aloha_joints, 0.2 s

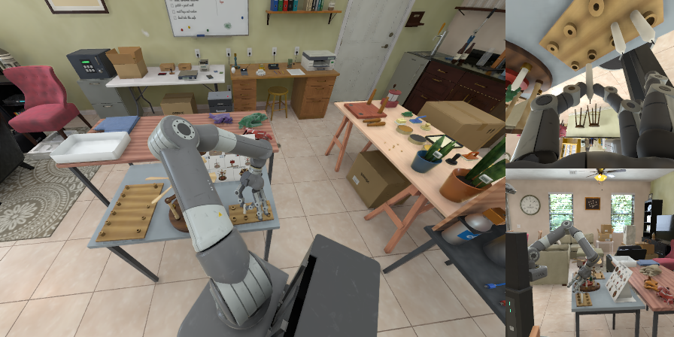R joints 22 54 -60 111 21 97 43, 257 -335 127, 2 48 -88, -100 4 0, 7, tips 0 -16 175, 30 103 173, 0 14 178, -30 100 175. Torso joints 750. Base. Head -61 44. Camera -20 85 863, 35 -62 -70, -87 -49 0
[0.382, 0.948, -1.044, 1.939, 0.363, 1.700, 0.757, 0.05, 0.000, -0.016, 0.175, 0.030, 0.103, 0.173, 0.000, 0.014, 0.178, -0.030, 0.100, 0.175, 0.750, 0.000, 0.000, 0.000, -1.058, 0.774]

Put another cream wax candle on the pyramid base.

[0.351, 0.908, -1.038, 1.835, 0.242, 1.785, 0.781, 0.00, 0.000, 0.007, 0.163, 0.030, 0.104, 0.172, 0.000, -0.022, 0.157, -0.030, 0.100, 0.175, 0.750, 0.000, 0.000, 0.000, -1.058, 0.774]
